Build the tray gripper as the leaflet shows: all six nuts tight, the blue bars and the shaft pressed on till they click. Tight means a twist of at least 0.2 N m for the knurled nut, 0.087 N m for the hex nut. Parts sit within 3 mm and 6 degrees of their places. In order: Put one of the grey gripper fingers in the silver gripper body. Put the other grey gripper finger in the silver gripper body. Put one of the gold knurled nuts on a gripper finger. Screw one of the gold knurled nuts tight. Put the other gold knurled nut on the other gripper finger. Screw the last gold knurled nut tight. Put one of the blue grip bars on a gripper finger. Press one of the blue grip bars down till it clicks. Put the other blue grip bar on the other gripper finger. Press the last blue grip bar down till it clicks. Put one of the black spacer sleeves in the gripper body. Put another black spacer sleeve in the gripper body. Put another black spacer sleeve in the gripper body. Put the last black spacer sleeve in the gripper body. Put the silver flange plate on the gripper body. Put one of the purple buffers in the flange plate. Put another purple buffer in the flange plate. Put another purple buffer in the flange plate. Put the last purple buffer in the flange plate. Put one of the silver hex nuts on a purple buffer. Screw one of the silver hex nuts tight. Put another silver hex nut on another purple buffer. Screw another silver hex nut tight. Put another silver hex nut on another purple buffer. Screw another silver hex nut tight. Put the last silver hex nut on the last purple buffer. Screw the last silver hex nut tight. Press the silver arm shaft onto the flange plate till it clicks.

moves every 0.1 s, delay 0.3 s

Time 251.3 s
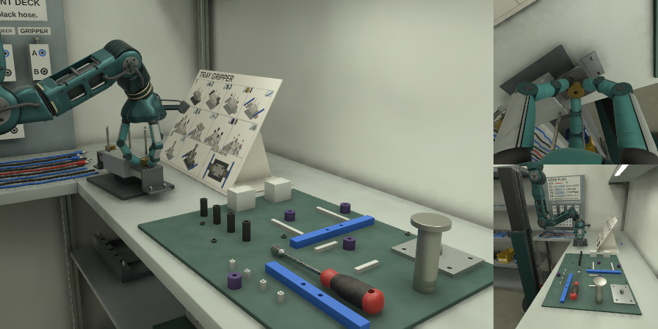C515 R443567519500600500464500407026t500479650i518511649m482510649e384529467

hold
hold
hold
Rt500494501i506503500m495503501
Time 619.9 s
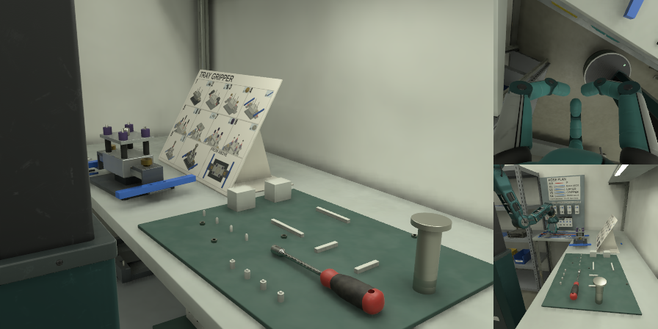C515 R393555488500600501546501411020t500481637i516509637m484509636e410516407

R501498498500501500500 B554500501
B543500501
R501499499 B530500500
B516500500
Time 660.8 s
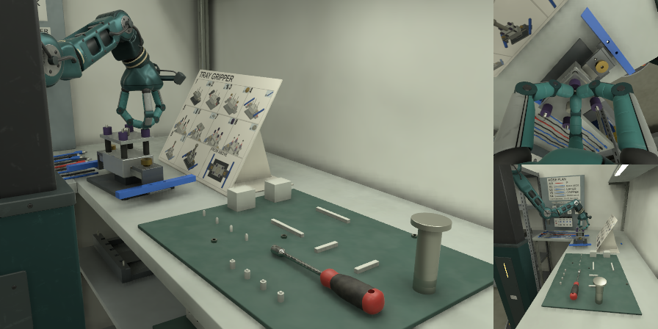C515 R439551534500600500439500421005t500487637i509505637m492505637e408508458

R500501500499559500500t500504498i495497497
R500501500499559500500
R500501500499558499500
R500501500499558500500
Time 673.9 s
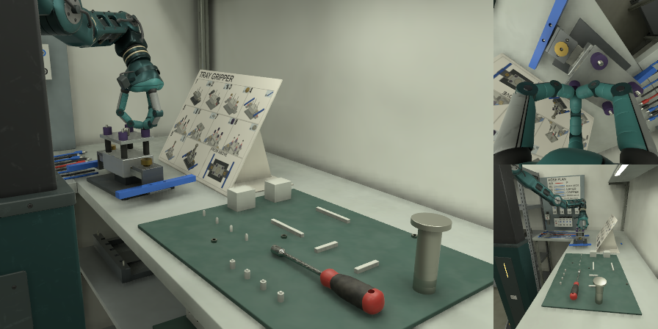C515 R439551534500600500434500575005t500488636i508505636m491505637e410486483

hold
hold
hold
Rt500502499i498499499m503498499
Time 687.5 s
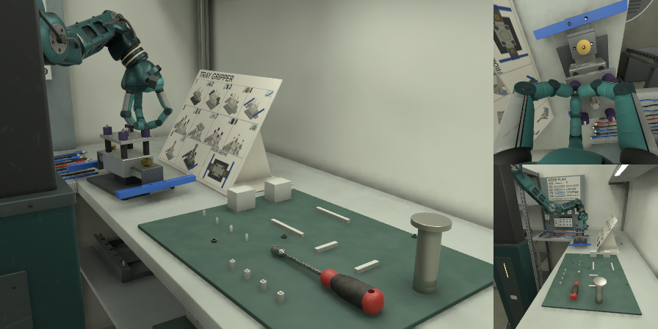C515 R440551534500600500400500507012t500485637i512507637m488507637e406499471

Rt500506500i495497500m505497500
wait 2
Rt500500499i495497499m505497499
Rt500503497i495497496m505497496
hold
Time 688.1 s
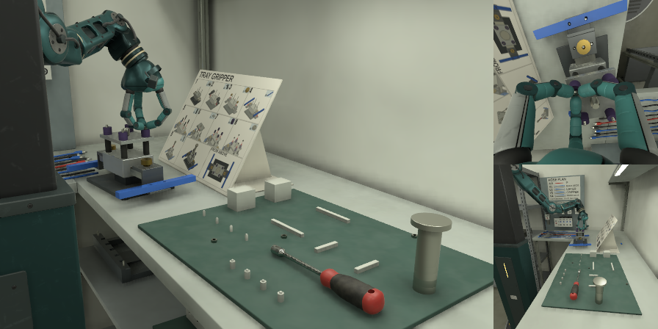C515 R440551534500600500400500507007t500489637i510506637m490506637e406499471

Rt500504497i495497495m505497495
Rt500505497i494496495m506496495
Rm507496494
Rt500506497i493496494
Ri492495493m508495493
hold
R500501500500504500500t500507496i491494492m510494492
R500501500500511500500
R500501500500516500500t500508495i489494491m511493491
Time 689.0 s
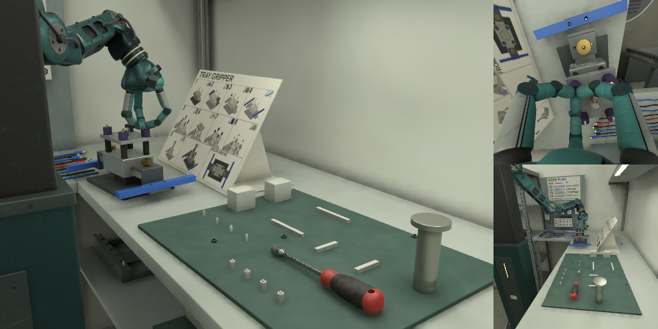C515 R440551534500600500400500507005t500489636i509505637m491505637e406499471

R500501500499518500500
R500501500499518500500t500509494i488493490m512493490
R500501499500518500500i487492489m513492489
R500501499500519500500
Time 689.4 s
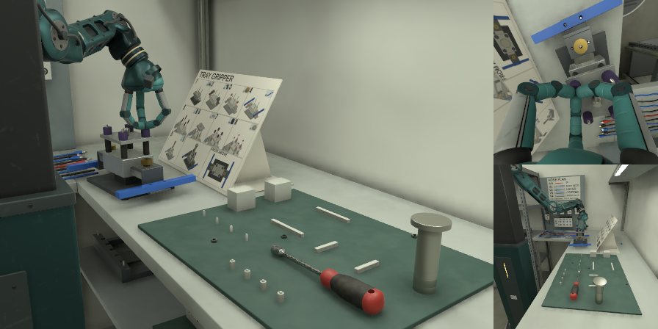C515 R440551534500600500402500520005t500489636i509505637m491505637e407497473

R500501499500519500500t500510493i486492488m514491488
R500501499499514500500t500511493m515491487
R500500499500507500500t500511492i485491486m515491486
Rt500512492m516490486
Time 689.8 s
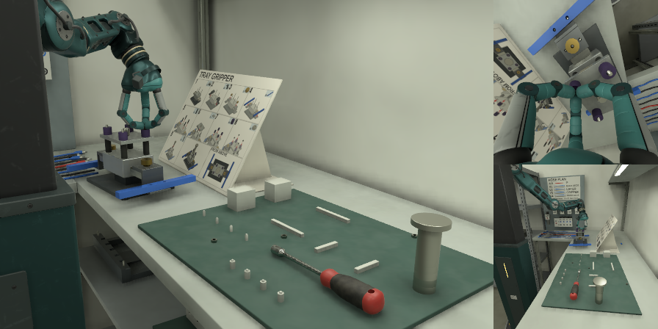C515 R440551534500600500411500545005t500489636i509505637m491505637e408492478

Rt500512491i484490485m516490484
hold
Rt500507496i491495493m509494493
Rt500500501i499500500m501500500
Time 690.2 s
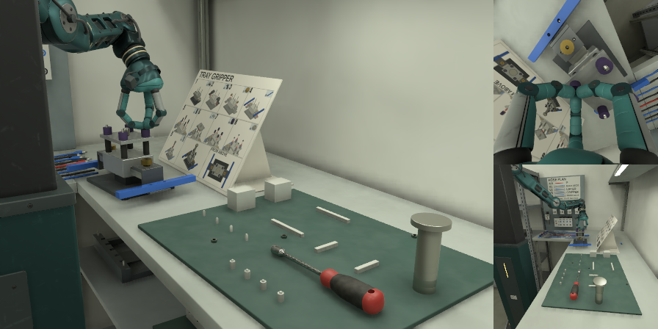C515 R440551534500600500417500556005t500489636i509505637m491505637e409490480

Rt500499500i501500500m499500500
Rt500498500i502501500m498501500
Rt500497500i503502500m498501500
Rt500496500i503502500m497502500
Ri503502500m497502500
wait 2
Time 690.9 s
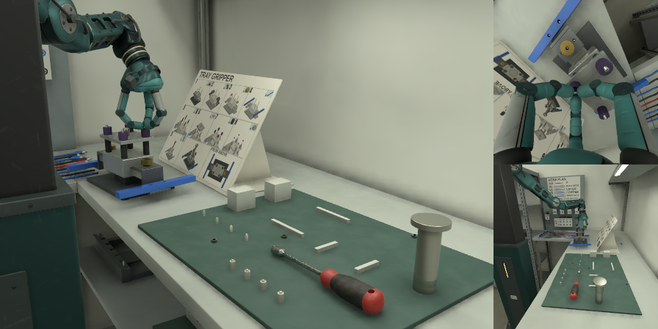C515 R440551534500600500417500556009t500487637i511506637m489506637e409490480

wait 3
Rt500498500i502501500m499501500
R500501500
hold
R499500500500496500500
R499500501500478501500
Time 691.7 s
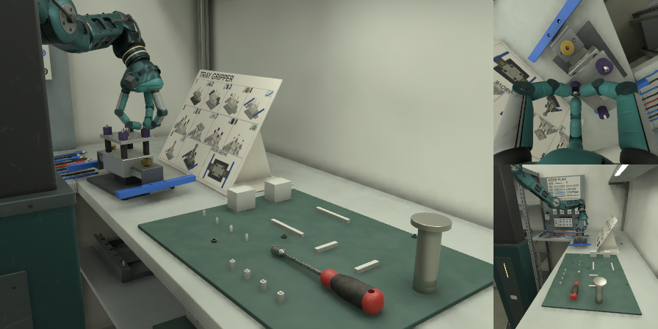C515 R440551534500600500417500556016t500484637i514508637m486508637e409490480

R499500500500459501500
R500500499500448500500
R500500499500445499500
R500500499501445500500
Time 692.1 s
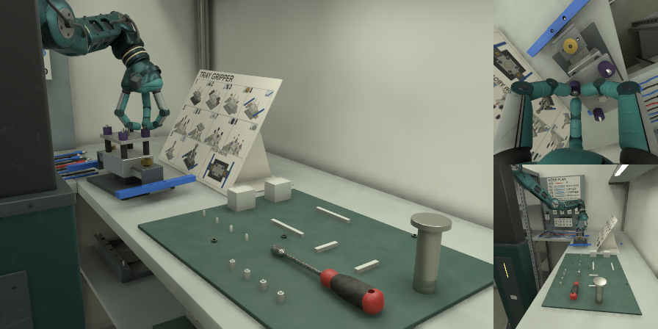C515 R439552534499600500407499538018t500483637i515509637m485508637e408492478

R500500499501445500500
R501500499501445500500
R501500500501449500500
R501500500501468500500
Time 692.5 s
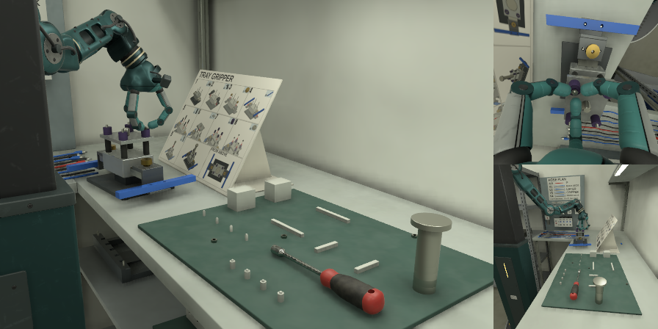C515 R439552534499600500407499462018t500483637i515509637m485508637e406503466

R501500500
R500500500500498500500
hold
hold
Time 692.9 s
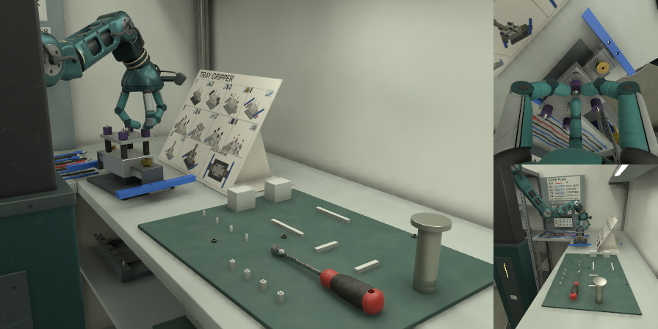C515 R440551534500600500444500417018t500483637i515509637m485508637e408507459

Rt500503500i497498500m503498500
R500500499t500506500i495497500m505497500
hold
Rt500505500i495497499m505497499
Rt500505500i495497499m505497499
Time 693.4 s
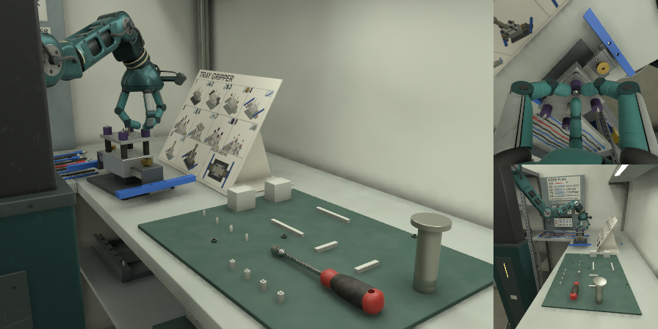C515 R440551534500600500444500417017t500483637i515508637m486508637e408507459

R500501500500504500500t500499499i495497499m505497499
R499501499499523500500t500504496i494497495m506497495
R499502499499544500500t500511491i485491486m515491486
R500502501499556500500t500519485i478487477m522487476
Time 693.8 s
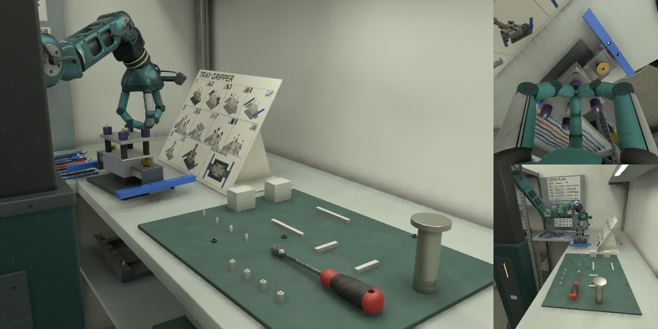C515 R440551534500600500444500417006t500489637i510506637m491505637e408507459

R500501500500559500500t500521483i476486474m524486473
R500501500500559500500
R500501500499559500500
R500501500499559500500
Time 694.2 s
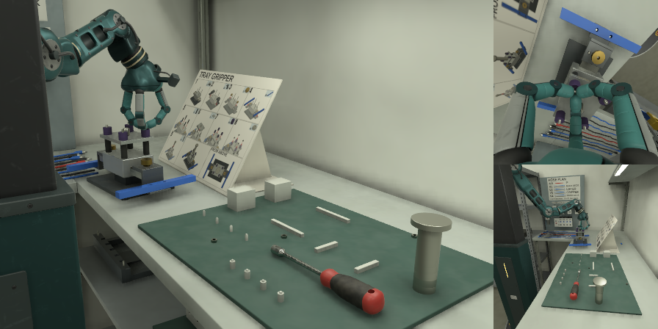C515 R439551534499600500410499455006t500488637i509505637m491505637e406505464

R500501500499557500500
R500501500499551500500
R500501500499544500500
R500501499499537500500
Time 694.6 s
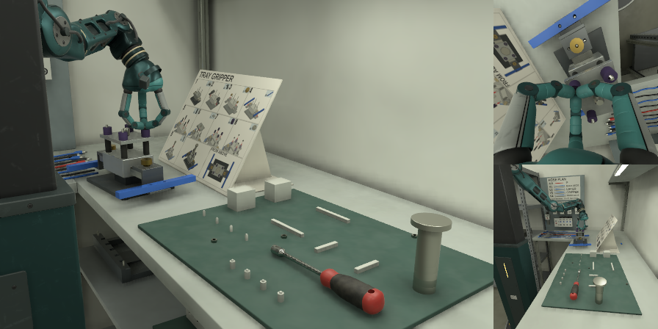C515 R440551534499600501407499537005t500489637i509505637m491505637e408494476

R500501499499523500500
hold
R500501499500502500500
hold
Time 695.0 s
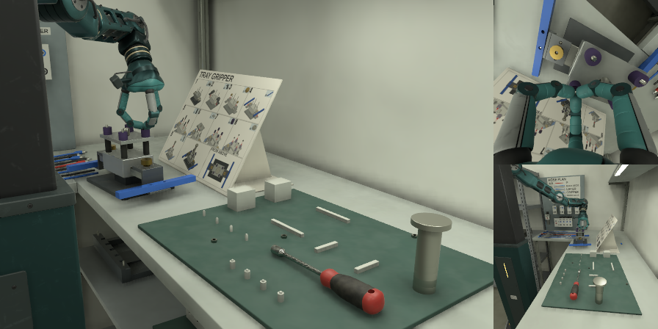C515 R440551534500600500449500586005t500489637i509505637m491505637e413478488

hold
Rt500515488i481489481m519488481
R500501499500497501500t500505496i493496494m508495494
R500501499500484501500t500499500i501500500m500500501
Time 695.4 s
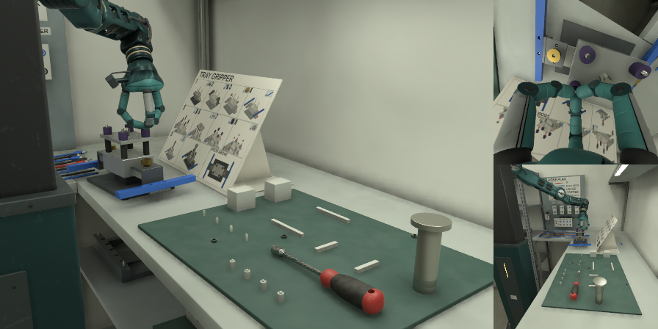C515 R440551534500600500457500590005t500489637i509505637m491505637e414474490

R500501499500470500500t500498500m499501500
R499501499500461499500t500497500i502501500m498501500
R499501499500452500500t500497500i502501500m497502500
R500501499501445500500t500497500i503502500m496502500
R500500499501441500500i503502500
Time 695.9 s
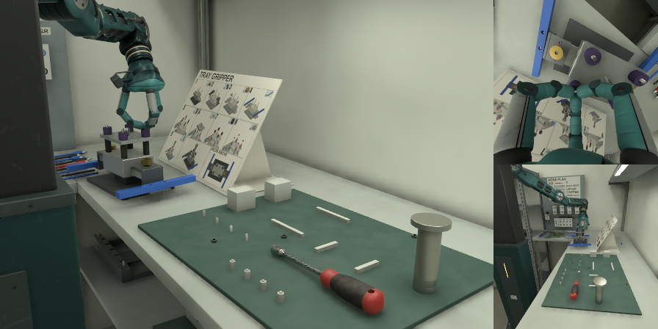C515 R440551534499600500439500579006t500488637i510506637m491505637e412481486

R500499499501441499500t500499500
R500499500501442499500
R500500500501442500500
R501501499501441500500m500500499
